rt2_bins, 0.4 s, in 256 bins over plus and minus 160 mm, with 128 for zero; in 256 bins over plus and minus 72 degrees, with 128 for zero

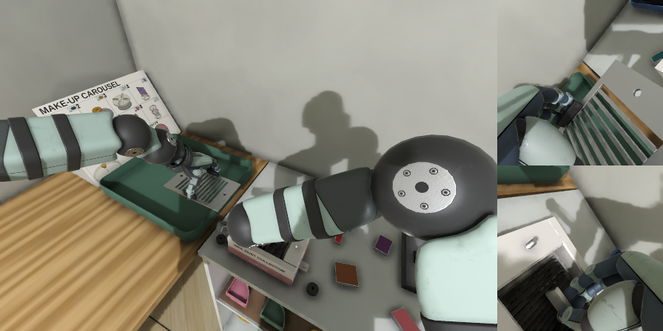R 487 11 69, 2 -3 -100, 97 -25 3, 5, tips 12 28 104, 20 47 104, 5 45 105, -8 36 47. L 560 195 154, 0 1 -100, -93 37 0, 81, tips 13 19 99, 18 -95 101, 3 -94 104, -10 -94 100. Base. Camera 139 15 592, 75 11 -65, 15 -99 0

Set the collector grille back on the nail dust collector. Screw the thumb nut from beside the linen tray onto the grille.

0 121 116 162 131 130 129 205 128 124 128 128 133 129 128 134 128 128 127 131 126 123 128 128 128 128 0 128 128 128 128 128 128 128 128 128 128 128 128 128 128 128
